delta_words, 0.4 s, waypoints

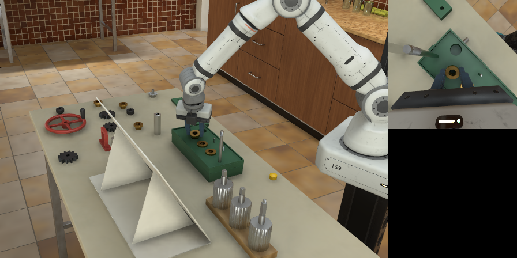R 31 703 1317, 8 95 31, 97 -1 -23, 34. Base. Camera 776, 2 47 89, 100 -4 0

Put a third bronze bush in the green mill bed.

R right 1 up 8 tipaway 0 close 34
